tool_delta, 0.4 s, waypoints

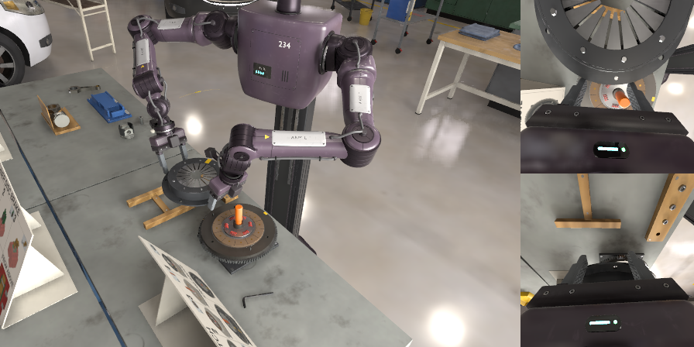R -249 760 1018, 23 95 -23, 71 1 71, 71. L -80 759 853, -23 94 24, 70 -2 72, 71. Base. Camera 951, 3 61 79, 100 -5 0

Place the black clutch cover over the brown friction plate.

R404552521509494528499 L445494472491505530499 B500500500
